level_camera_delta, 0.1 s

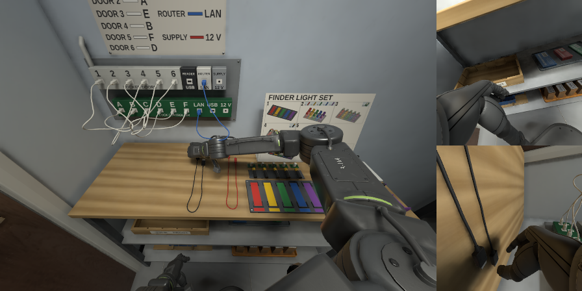R -96 470 496, -1 71 71, -100 1 -2, 16, tips 13 19 105, 12 60 105, 5 36 62, -9 33 56, -18 33 50. L -102 665 102, 39 92 -8, 28 -20 -94, 81, tips 13 10 103, 18 -89 104, 3 -90 105, -11 -90 102, -24 -88 86. Base. Head -24 40. Camera 1326, 0 64 76, 100 0 0

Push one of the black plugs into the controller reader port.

R498500500500500500499t500500500i500500500m500500500r500500500l500500500 L500500500 B500500500 E500500
